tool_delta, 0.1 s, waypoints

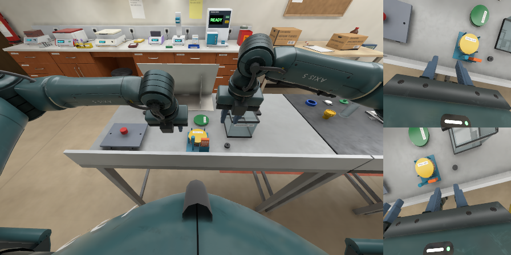R 125 284 318, 1 98 21, 100 1 -9, 31. L -66 320 312, 0 92 40, 100 0 0, 43. Base. Camera 498, 0 71 70, 100 0 0

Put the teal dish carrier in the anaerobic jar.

R499450524500499500498 L503444492499496504500 B500500500
